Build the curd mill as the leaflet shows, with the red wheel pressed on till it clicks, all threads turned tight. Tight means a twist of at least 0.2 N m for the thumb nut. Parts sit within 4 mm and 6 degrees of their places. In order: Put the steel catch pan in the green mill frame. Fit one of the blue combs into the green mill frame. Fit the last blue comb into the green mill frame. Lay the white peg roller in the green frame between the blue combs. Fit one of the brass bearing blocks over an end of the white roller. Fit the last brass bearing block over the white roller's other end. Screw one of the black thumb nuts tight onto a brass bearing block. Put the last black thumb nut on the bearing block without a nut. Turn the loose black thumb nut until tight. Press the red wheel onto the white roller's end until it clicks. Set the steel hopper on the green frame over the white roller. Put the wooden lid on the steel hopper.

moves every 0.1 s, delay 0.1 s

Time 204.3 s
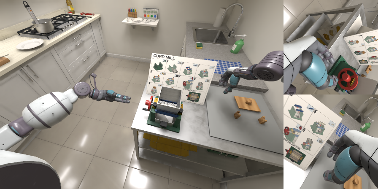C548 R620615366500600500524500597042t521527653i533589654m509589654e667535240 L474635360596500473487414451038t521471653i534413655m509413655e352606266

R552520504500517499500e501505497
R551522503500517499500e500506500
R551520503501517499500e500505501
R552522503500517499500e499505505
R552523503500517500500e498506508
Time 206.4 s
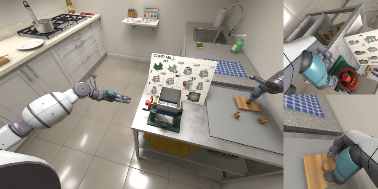C548 R681643370500600500580500560042t521527653i533589654m509589654e665543248 L474634360596500473487414451038t521471653i534413655m509413655e352606266

R501513499
R501516499
R500514500
R500508500
hold
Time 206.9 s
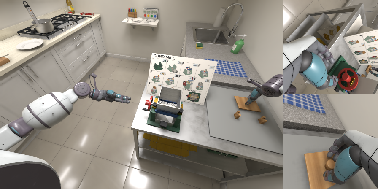C548 R681649370500600500580500560042t521527653i533589654m509589654e664546249 L474634360596500473487414451038t521471653i534413655m509413655e352606266

hold
hold
hold
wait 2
R500500499
hold
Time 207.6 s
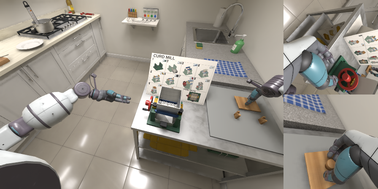C548 R681649370500600500580500560042t521527653i533589654m509589654e664546249 L474634360596500473487414451038t521471653i534413655m509413655e352606266

hold
hold
Rt500504500i500498500m500497500
Rt500505500i500497500m500495500
Rt500505500i500497500m500495500
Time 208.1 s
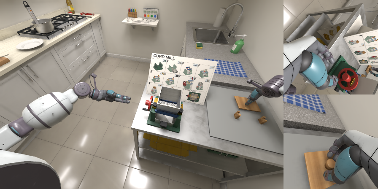C548 R681649370500600500580500560039t522529653i533588654m509587654e664546248 L474634360596500473487414451038t521471653i534413655m509413655e352606266

Rt500504500i500497500m500495500
Rt500504500i500497500m500495500
Rt500504500i500497500m500495500
Rt500504500i500497501m500495500
Rt500504500i501497501m500501500
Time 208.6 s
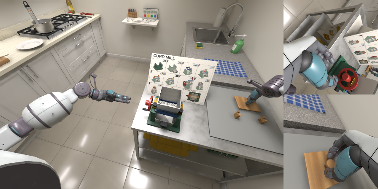C548 R681649370500600501580500560025t522535653i533583654m509579655e664546248 L474634360596500473487414451038t521471653i534413655m509413655e352606266

Rt500499500i500496500
Ri500494500
Ri500494500
Rt500502500i500499500m500499500
Rt500507499i500499499m500497499
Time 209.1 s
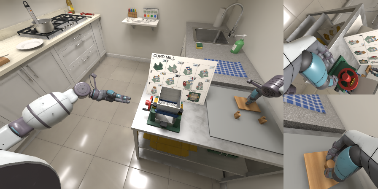C548 R681649370500600501580500560024t522535654i534578655m509580655e664546249 L474634360596500473487414451038t521471653i534413655m509413655e352606266

Rt500509498
R500494500t500507498i499497499
R501482500t501507498i499496499m500497499
R497467501500499500500t501507498i499495498m500496498
R490456500500498500500t500507499m500496499e504484488
R480455499500496500500t500505499
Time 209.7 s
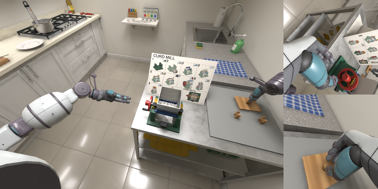C548 R681642370500600501580499560013t522543652i533575654m509577653e665544246 L474634360596500473487414451038t521471653i534413655m509413655e352606266

R468462499500494500500t499494502i501504502m500502502
R475479500499495500500t499495502i501501502m500499502
R491494500t499499502i501499501m500497501
Rt500503501i500495500m500495500
R501501501t500505500i500495500m500494500
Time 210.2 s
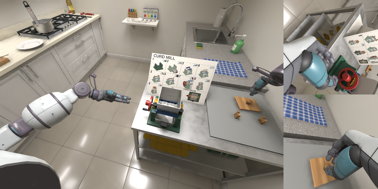C548 R671626369501600500576499566013t521541653i534575655m509575655e667539241 L474634360596500473487414451038t521471653i534413655m509413655e352606266

Rt500506500i500495500m500495500
Rt500505500i500494500m500494500
R501501500t500497500i500503500m500504500
R504505501t500491500i500508500m500509500
R508509501t500488500i500512500m500512500
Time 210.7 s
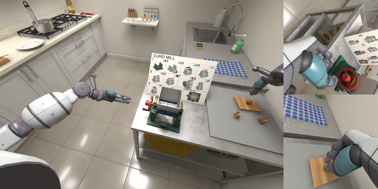C548 R671627369500600500575499566004t521546653i534570655m509570655e666539242 L474634360596500473487414451038t521471653i534413655m509413655e352606266

R510512501500501500500t500488500i500511500m500511500
R510512501t500489500i500511500m500511500
R509511500500501500500t500490500i500509500m500509500
R509511499m500506500
R509512500
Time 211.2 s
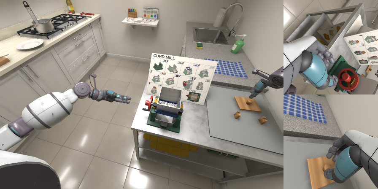C548 R676633370500600500576500565038t521529653i534587655m509588655e666541243 L474634360596500473487414451038t521471653i534413655m509413655e352606266

R509512500500501500500
R509511500
R507512500
R506513500
R505513500501501500500
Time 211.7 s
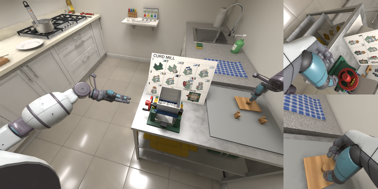C548 R681639370500600500577500564042t521527653i534589655m509589655e665543245 L474634360596500473487414451038t521471653i534413655m509413655e352606266

R503511500
R501511500e499500505
R500511500
R500513500
R500514500
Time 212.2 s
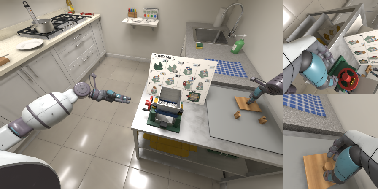C548 R682646369500600500578500563042t521527653i534589655m509589655e665544247 L474634360596500473487414451038t521471653i534413655m509413655e352606265

R500512500
R500506500
hold
R500500500
hold
Rt500504500i500497500m500497500
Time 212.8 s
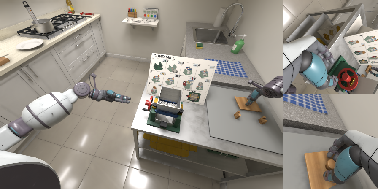C548 R682650370500600501578500563042t521527653i534589655m509589655e664546248 L474634360596500473487414451038t521471653i534413655m509413655e352606266

Rt500507500i500494500m500495500
Rm500495500
Rt500505500i500494500m500494500
Rt500504500i500494500m500495500
Rt500504500i500494500m500494500
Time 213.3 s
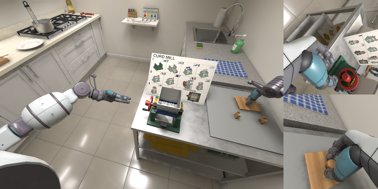C548 R682650370500600501578500563026t521534654i534580655m509581655e664546248 L474634360596500473487414451038t521471653i534413655m509413655e352606265

Rt500500499i500494500m500494500
Rt500499500i500494500m500500499
Rt500507498i499498499m500497498
Rt501517496i499496498m500495497
Rt502521494i499494497m499492497
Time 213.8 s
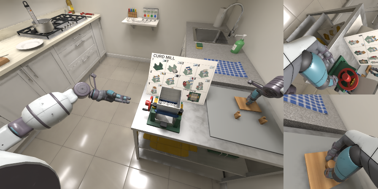C548 R682650370500600501578500563022t521535653i534575655m509579654e664546248 L474634360596500473487414451038t521471653i534413655m509413655e352606265

Rt502516496i499494498m499493498
Rm500492497
hold
hold
R500488500
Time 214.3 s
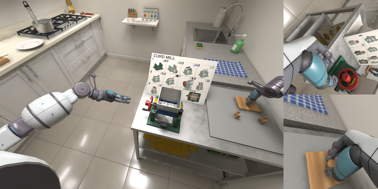C548 R682650370500600501578500563019t522537653i534575654m509579654e664546248 L474634360596500473487414451038t521471653i534413655m509413655e352606265

R499474500
R494460500500499500500t501516496
R487453499500497500500i499494498m499491497e504485487
R474456499499495500500t501519495i498492498m499490497e503485488
R461464499499493500500t501521494i498491497m499489496e502489491
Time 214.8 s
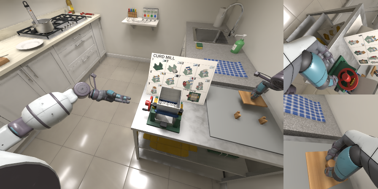C548 R676630369500600501575499566019t522538653i534575654m509579655e666540242 L474634360596500473487414451038t521471653i534413655m509413655e352606266

R451474499499491500500t501520494e501493494
R447481499500490500500e501495497
R446483500500490501500e500495500
R446484499499490501500e499496504
R446481500500490500500e499495505
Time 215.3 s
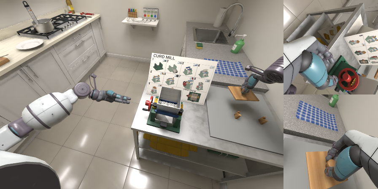C548 R648619369501600501562499578019t522538653i534575654m508579655e666537240 L474634360596500473487414451038t521471653i534413655m509413655e352606266

R446485499499489500500e498495508
R446485499499489501500e497495511
R446481499500490501500e497493511
R446485498500490501500e496494514
R446483499500490501500e495494516
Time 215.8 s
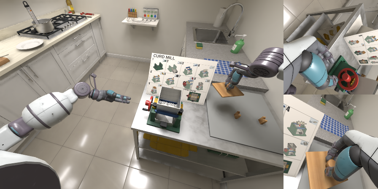C548 R619610368501600501546499589019t522538653i534575654m508579655e665534246 L474635360596500473487414452038t521471653i534413655m509413655e352606265

R447482499499490501500e494492519
R447484498499489500500e493492521
R447485497500489500500e492492521
R446482497500488501500e492491520
R447484494499487501500e491491520
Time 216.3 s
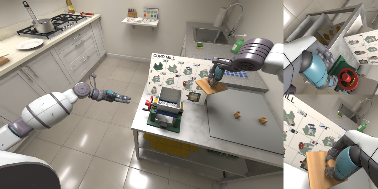C548 R590601367501600501527499596019t522538653i534575654m508579655e661529257 L474634360596500473487414451038t521471653i534413655m509413655e352606266

R447485491499486501500e491492520
R448482490500484501500e492491517
R449485487500482500500e492492516
R453486485500481500500t500519494m500488495e493492513
R457487483500481501500e494492509
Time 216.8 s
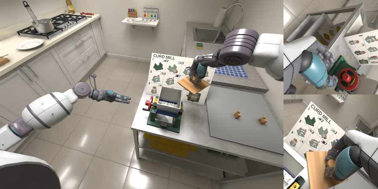C548 R562593360501600501496499600019t521538653i534575654m508579655e656525266 L474634360596500473487414451038t521471653i534413655m509413655e352606266

R462490481499481501500e496494507
R466490481500480501500e497495504
R469494480500480501500e497497504
R470496480500481501500e497497505
R470503481499482501500e496500508
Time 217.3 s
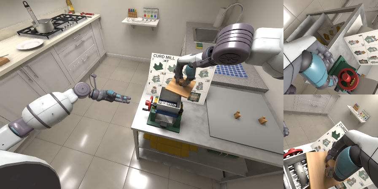C548 R543589349501600501460500592019t521538653i534575654m509579655e654522270 L474634360596500473487414451038t521471653i534413655m509413655e352606266

R472509483499483501500e496503509
R482516489500489501500e497507507
R493522495499495501500e499510504
R500515499
hold
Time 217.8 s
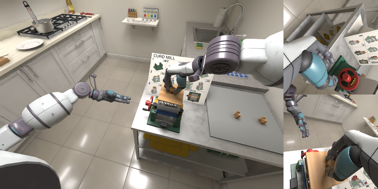C548 R535596344500600500445500583019t521538653i534575654m509579655e653525273 L474634360596500473487414451038t521471653i534413655m509413655e352606266

hold
hold
hold
hold
R500499501
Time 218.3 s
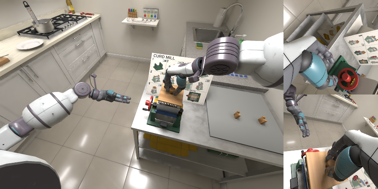C548 R535597345500600500445500584019t521538653i534575654m509579655e653525273 L474635360596500473487414451038t521471653i534413655m509413655e352606266

R500499501
hold
hold
R500500500501500500500
R499501499502498500500
R499502498503496500500
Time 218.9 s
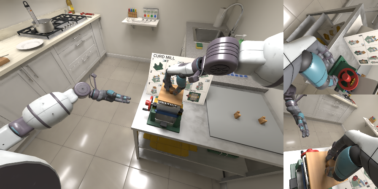C548 R535597345500600501444499583019t521538653i534575654m509579655e653526273 L474635360596500473487414451038t521471653i534413655m509413655e352606266

R500503498502497500500
R500505499
R500505500
R500505500
R500504500i499492497m500487494
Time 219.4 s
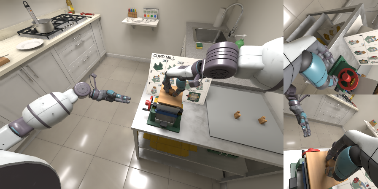C548 R535599344500600503442498581019t521538653i534575654m509579655e653527273 L474635360596500473487414451038t521471653i534413655m509413655e352606266

R500505500
R500505500
R500505500
hold
hold
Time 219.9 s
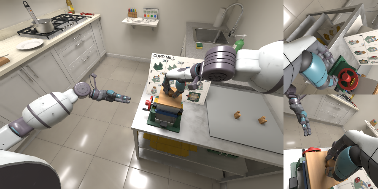C548 R535602345500600503442498581019t521537653i534574654m509579654e653529273 L474634360596500473487414451038t521471653i534413655m509413655e352606266

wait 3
Rt500510497i499497499m500493497
Rt499500500i500499500m500499500
Rt500499500i500501500m500501500
hold
Rt500500499i500501500m500501500
Rt500499500i500501500
Rt500496500i500506500m500505500
Rt500491500i500512500m500509499
Rt500493500i499511500
Rt500497500i499506500m500503500
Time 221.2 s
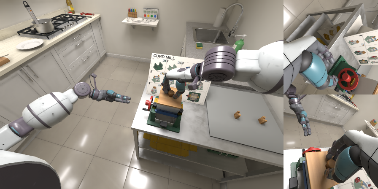C548 R535602345500600503442497581037t521529653i535585654m509588654e653529273 L474635360596500473487414451038t521471653i534413655m509413655e352606266

hold
hold
Rm500499500
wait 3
R500494500
R500483500
R503470498e503483492
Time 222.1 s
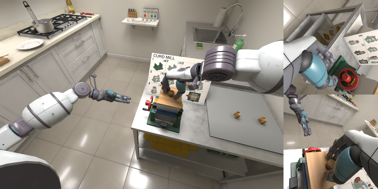C548 R535600344500600503442498581040t521528653i534588654m509588654e653528272 L474635360596500473487414451038t521471653i534413655m509413655e352606266

R509460495e506479484
R518457491e511482474
R526460487e515488465
R527468486e514494465
R523476490e510496472
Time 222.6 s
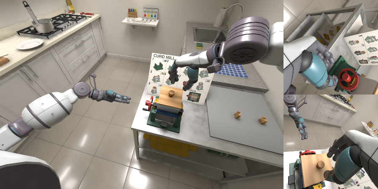C548 R543579340500600503442497581040t521528653i534588654m509588654e660520258 L474634360596500473487414451038t521471653i534413655m509413655e352606265

R514486494
hold
R500499501
hold
hold
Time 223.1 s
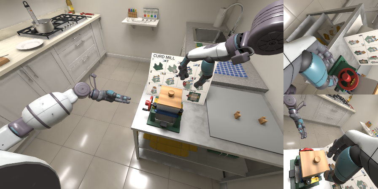C548 R548574337500600503442497581040t521528653i534588654m509588654e661519253 L474634360596500473487414451038t521471653i534413655m509413655e352606265

hold
hold
hold
hold
hold
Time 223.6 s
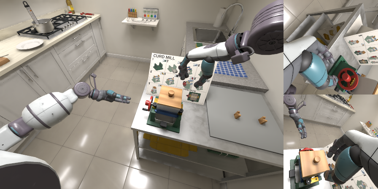C548 R548574338500600503442497581040t521528653i534588654m509588654e661519253 L474634360596500473487414451038t521471653i534413655m509413655e352606266

hold
hold
hold
hold
hold
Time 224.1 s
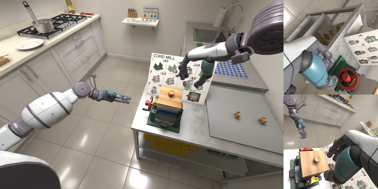C548 R548574338500600503442497581040t521528653i534588654m509588654e661519253 L474634360596500473487414451038t521471653i534413655m509413655e352606266

hold
hold
hold
hold
hold
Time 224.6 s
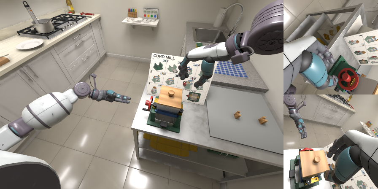C548 R548574338500600503442497581040t521528653i534588654m509588654e661519253 L474634360596500473487414451038t521471653i534413655m509413655e352606266

done
